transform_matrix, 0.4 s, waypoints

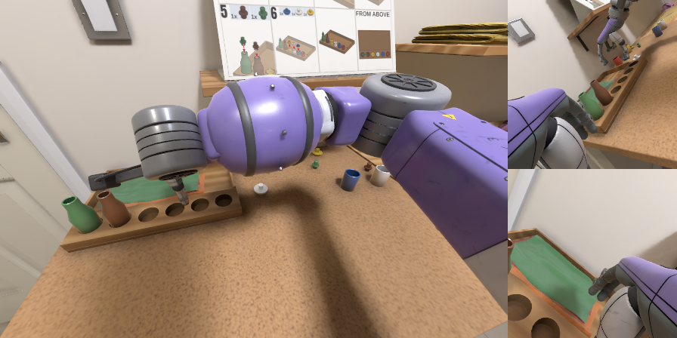R 555 41 107, 22 2 -98, 97 11 22, 75, tips 15 2 124, 24 92 125, 7 92 125, -10 41 66. L 414 389 98, 24 -24 -94, -66 67 -35, 51, tips 15 -14 124, 21 -80 125, 4 -80 125, -13 -81 122. Base. Head -17 36. Camera 214 -26 371, 77 -24 -59, -29 -96 0
right matrix: -0.109 0.970 0.218 0.555 0.994 0.107 0.023 0.041 -0.001 0.219 -0.976 0.107; gripper: 0.075; thumb: 0.015 0.002 0.124; index: 0.024 0.092 0.125; middle: 0.007 0.092 0.125; ring: -0.010 0.041 0.066
left matrix: -0.710 -0.660 0.245 0.414 -0.704 0.667 -0.244 0.389 -0.002 -0.345 -0.938 0.098; gripper: 0.051; thumb: 0.015 -0.014 0.124; index: 0.021 -0.080 0.125; middle: 0.004 -0.080 0.125; ring: -0.013 -0.081 0.122
base: 0.000 0.000 0.000
head: -0.298 0.628

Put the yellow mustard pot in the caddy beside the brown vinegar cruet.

right matrix: -0.001 0.952 0.305 0.553 1.000 0.003 -0.004 -0.119 -0.004 0.305 -0.952 0.106; gripper: 0.071; thumb: 0.015 0.005 0.124; index: 0.024 0.090 0.125; middle: 0.007 0.090 0.125
left matrix: -0.710 -0.661 0.244 0.414 -0.704 0.667 -0.242 0.389 -0.003 -0.344 -0.939 0.097; index: 0.021 -0.079 0.125; ring: -0.013 -0.080 0.122
